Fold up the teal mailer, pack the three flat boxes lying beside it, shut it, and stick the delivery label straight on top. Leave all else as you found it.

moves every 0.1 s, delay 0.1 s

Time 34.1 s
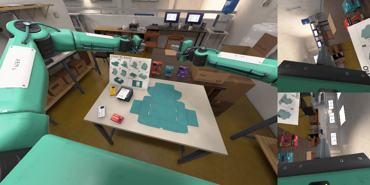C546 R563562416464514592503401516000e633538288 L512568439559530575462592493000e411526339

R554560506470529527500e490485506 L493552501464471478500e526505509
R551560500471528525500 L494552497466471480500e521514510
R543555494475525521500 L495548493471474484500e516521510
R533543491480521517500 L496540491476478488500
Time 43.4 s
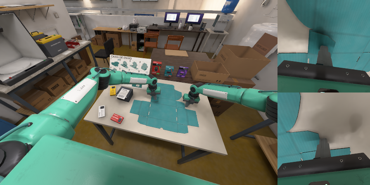C546 R606667370500600500597500476000e629564293 L541662385527596493593472478000e449575347

R496500500 L500507499
R494499501
R494497501
R494494501500500502500
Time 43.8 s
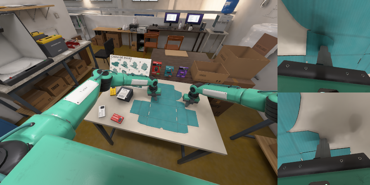C546 R606668370501600500597499476000e629564294 L542664385527596494593472478000e451577347

R494491501501500506500 L500507499500500500500
R493489501503500511500
R492489501504500515500e513505487
R491488502504499518500e513509486
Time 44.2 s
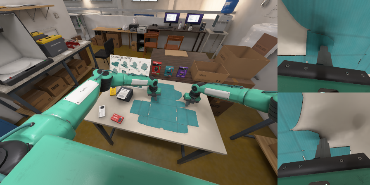C546 R606665371494600502597506476000e632564292 L541664386526596494594473478000e451576347

R489486503504499520500e512512486
R486486503505500520500
R480486505504500516500
R474486506503500511500
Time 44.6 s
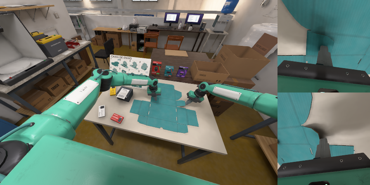C546 R603659371469595507592532478000e638567285 L541664386526596494594473478000e451576347

R469489507
R473492506500500501500
R475495506499500496500
R476498505498500493500e483491520
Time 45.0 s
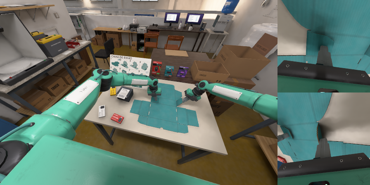C546 R593655374460591510589541479000e638568285 L542664385527596493593472478000e451576347

R475502506498500492500e480489521
R476505506498500492500
R477509505499500494500
R479513504
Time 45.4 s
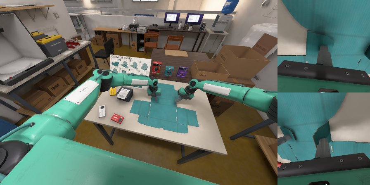C546 R582656376472596507593529477000e629564295 L542664385527596494594472478000e452577347

R482518503500500499500
R486520503
R491518502
R496511501 L500505499
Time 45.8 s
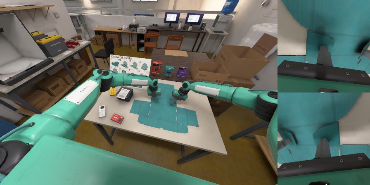C546 R575664378473596507593527477000e624569298 L542664385527596494594473478000e452576347

R501497499499500498500 L498497499501500502500
R506485498499500495500e499485503 L494487500501500504500
R512478496498500491500e497476506 L487479502502500509500
R517476494497500487500 L481475504503500513500
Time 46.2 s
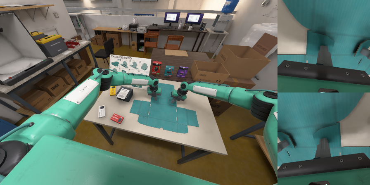C546 R576661377478597505595523477000e623563298 L540661385522597494595477478000e451571347

R521481493497500485500 L478479503504501514500
R524488493497500486500 L475487504504500513500e507483502
R525496493497500491500 L473495506502500510500e501489501
R523501493498500495500 L475500505501500506500
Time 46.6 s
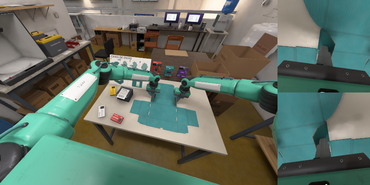C546 R586655375497600501597503476000e623555299 L531654387503600500597497477000e452563348

R515502495 L483502503
R505500497 L493501500
hold
hold
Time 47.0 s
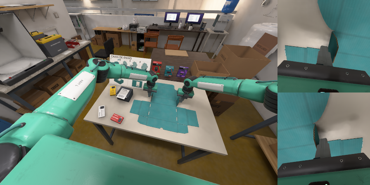C546 R591656373499600500597501476000e624555298 L525655388500600500597500477000e449563348

hold
hold
R507500488 L487499492
R513500475 L476500484
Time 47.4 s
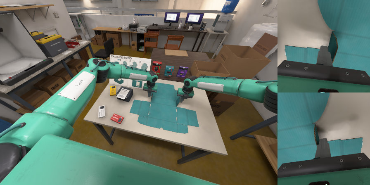C546 R591656373499600500597500476000e624555298 L525655389500600500597500477000e449563348

R512500461 L471500472
R505501453e527500474 L474501460e470490500
R502502449e526500472 L475502454e473489499
R500503448e524501473 L476503454e476492499
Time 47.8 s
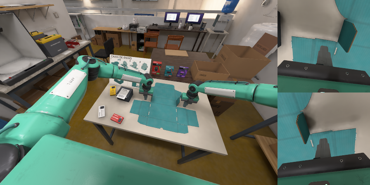C546 R595656359500600500597500476000e635553289 L515656378500600500597500477000e437559348

R500503448e524507470 L477503454e477494499
R500503448e523509469 L476503454
R500503448 L476503453
R500503450500499499500 L477504454
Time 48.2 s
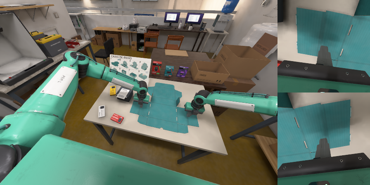C546 R596658335500600500597501476000e648555272 L504658357500600501597500477000e423554347

R499506457e515511474 L480506461e490504498
R499509467e511515479 L485509470
R499514481 L492513483
R499516493 L497516493
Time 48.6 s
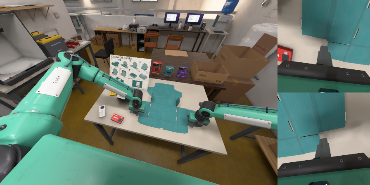C546 R596661321501600501597500477000e652558264 L498661343500600501597500477000e420555347

R499513499 L499513498
R498508499 L499509499
R498504499 L500505499
R498503499 L500504499
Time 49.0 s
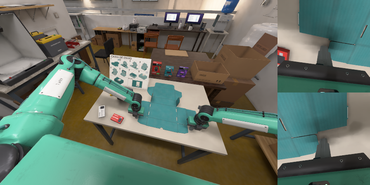C546 R596667319500600500597500477000e652561264 L497666341500600500597500477000e420559347

R499502499
hold
hold
hold
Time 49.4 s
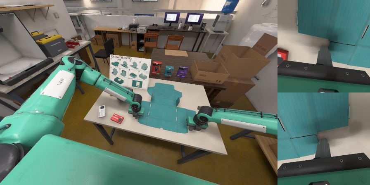C546 R595668319500600500597500477000e652562265 L497667342500600500597500477000e421560347

R496499499 L502500498
R494499499 L505500497
R495499499 L507499496
L507499496
L506497496
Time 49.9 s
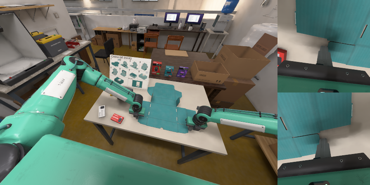C546 R594668319501600500597499477000e651562265 L499667341500600500597500477000e422560347

R497499499500500501500 L504494497499500498500
L504490498498500494500
L504489498498500489500
L504488498497500485500e471500493
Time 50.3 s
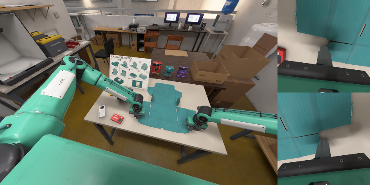C546 R595668319501600500597499477000e651562265 L499665340501600499597499477000e421560347

L505488498495500482500e465504490
L507487497495500480500e463507488
L510486496495500480500e467509488
L515486495496500483500e481508492
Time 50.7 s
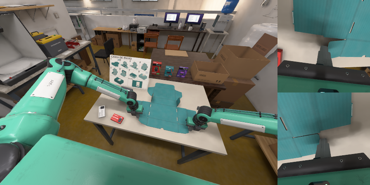C546 R595668319501600500597499477000e651562265 L501661340524597494594475478000e407561343

L522486494497500488500e496506498
L527489493e512502505
L527492493500500499500e523499509
L526494493502500504500
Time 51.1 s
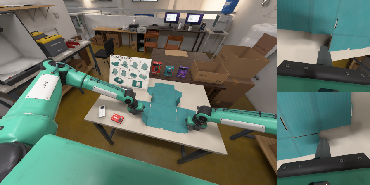C546 R594667319501600500597499477000e652562266 L510655338540591490589459479000e407561343

L524498493502500507500
L523502493502500508500
L523505493502500507500
L522509493502500505500
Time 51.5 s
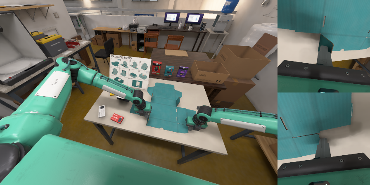C546 R594667319500600500597500477000e651562265 L520655336531595493592469478000e422561347

L520512494501500503500
L516517495e526512502
L513520496e521512501
L507518497e512512500
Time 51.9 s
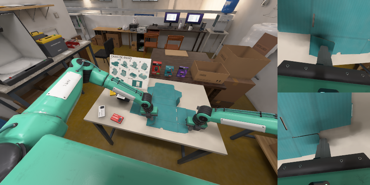C546 R594667319500600500597500477000e651562265 L527660334527596494594473478000e431564348

L502513498
R497499500 L500507499
R495498500
R495496500
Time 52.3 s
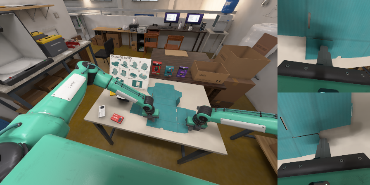C546 R594667319500600500597500477000e651562266 L530664334527596494593472478000e434567349

R495493500500500501500
R495491500501500505500
R494490501503500511500
R493489501504500516500
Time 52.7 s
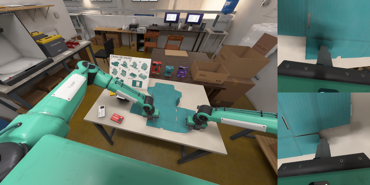C546 R594665319497600501597503477000e653562262 L529664334527596494594473478000e434567349

R492487501504500518500e511498475
R490486502504500519500
R487486503505500519500
R481486504505500516500
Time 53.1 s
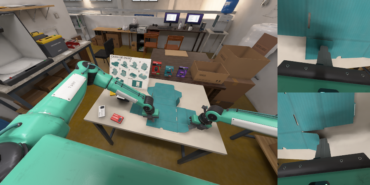C546 R592661320476597505594525477000e656561254 L529665334526596494594473478000e434567349

R476486505503500512500
R471489506
R472491507500500500500
R474495506500500496500e490496527
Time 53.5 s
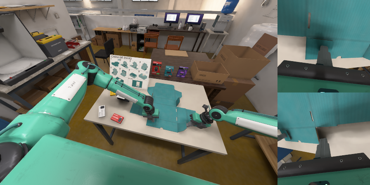C546 R584656321460591509589541479000e657563252 L529665334527596494594473478000e434567349

R475498505499500493500
R476501505498500492500
R476505505498500492500
R477509505499500494500
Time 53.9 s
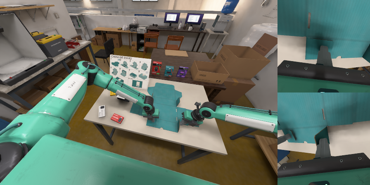C546 R574655324468594508592533478000e653561263 L530665334527596494594472478000e434567349

R478513504499500497500
R482517503e485510522
R486520502e488510517
R491517501
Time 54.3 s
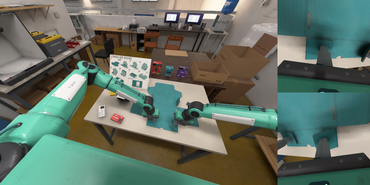C546 R565660326473596506593527477000e646564274 L530665334527596494594472478000e435567349

R496511500 L499504499
R502497499500500498500 L497495499500500502500
R506484498499500494500 L494486500501500505500
R512477497498500490500 L488478502502500509500
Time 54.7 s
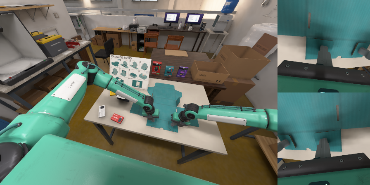C546 R563664326474596506594527477000e644566277 L529664333526596494594473478000e434566349

R517477495497499487500 L482476503503500513500
R521483493496499486500 L477481504504500514500
R523489493496500486500 L475488505503500514500
R524496494498500490500e501489500 L473496505502500510500e499486500
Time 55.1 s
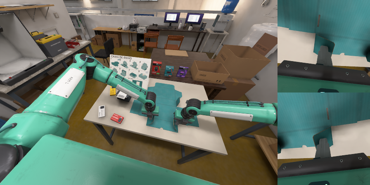C546 R571656324493600502597508477000e644557278 L521655335508600498597492477000e437555349

R523501494499500495500e505494494 L474501506501501506500
R515502495499500498500 L483502503
L493500500
hold
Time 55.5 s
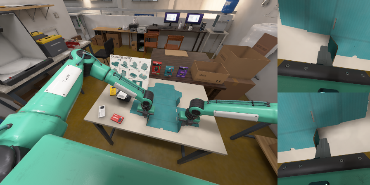C546 R579656322500600500597500477000e646556275 L513655337500600500597500476000e434553349

hold
hold
hold
R500497499501495500500 L499491501501505499500
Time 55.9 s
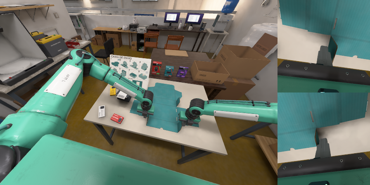C546 R579656322500600500597500477000e646556275 L513655337500600500597500476000e434553349

R500494500502488500517 L499481504502511498527
R500491501503481500500 L502471507502517497500
R500489501503476500520 L506469509502522496540
R501487502503472500500e502488497 L516476511502525496524
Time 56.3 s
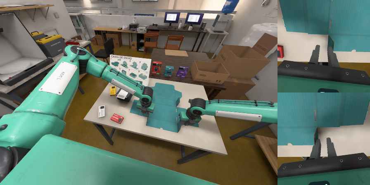C546 R579654323500600503600501497027e646554274 L514647339503600502591498459034e431549348

R501486502503470500513 L527488512502527496526
R501486503504469501500 L537496514502528496500e525504502
R501487502504468501514 L542499514503528496521e529509502
R500487501504468500500 L545498515503528495500e531509501
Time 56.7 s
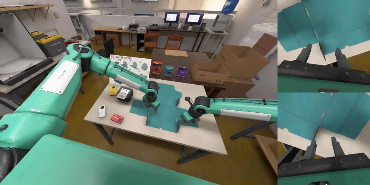C546 R580648324497600507592500540053e648550272 L526642345509600502568495427077e436546348

R498488500504469500513 L543499514503528495520
R496489499503469500500 L539502513503528495500
R494490498503468501513e500494498 L536505511503528495503
R490493496504468501500e499494500 L535515509503527495500
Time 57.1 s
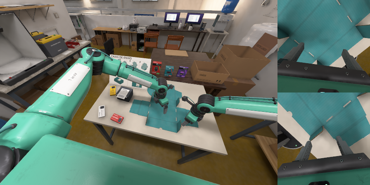C546 R579643324493599509564497576080e649547269 L544642351516599501533495406110e448551349

R488499495504469500507 L534523507503527495500
R489513495503475500500 L528530504503526496500
R491526495502482500500e500524505 L522531502503524496500
R494533497501490500500e499530506 L516527500502520496500
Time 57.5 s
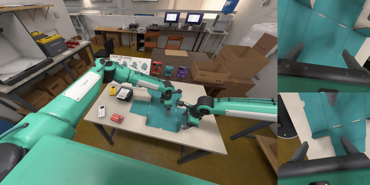C546 R575648322488599510527493596091e649550270 L558654354522598496491498400110e460566347

R497532498 L512520499502515497500
R498520499 L506511499501508498500
hold
hold
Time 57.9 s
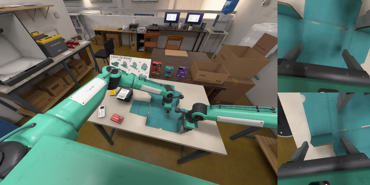C546 R574658322488599510524493597091e647557271 L562661354523597494477499403110e463571345

hold
hold
hold
L497507500500501500500
L495514500500502500500
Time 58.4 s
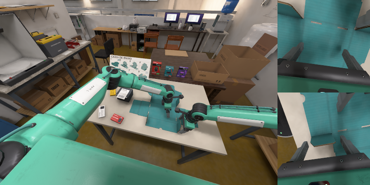C546 R574658322488599510524493597091e648557272 L562661354524597494477500403110e463572345

L495515500
R499499500 L497511500
R499499502500501500500 L499509499501500500500
R498499505 L499510498
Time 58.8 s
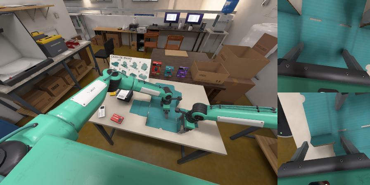C546 R575658322488599510524493597091e648557272 L561666355524597494475500403110e463575345

R498500508500501500500 L499510498
R498499509500501500500
R500494510
R502489512
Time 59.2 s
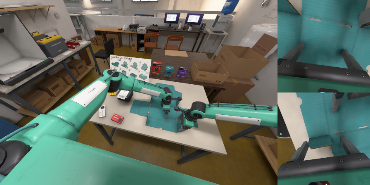C546 R574658325488599510525493596091e647557274 L561666355524597495475501403110e464576345

R503486515
R504486517 L499510498
R505487519
R506490521
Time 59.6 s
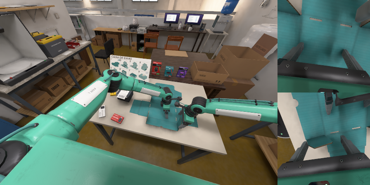C546 R575652330488599509525494597092e647555275 L561666356524597495475501403110e464576345

R506493522e496494506
R506495523 Le503504499
R506498523
R506501523
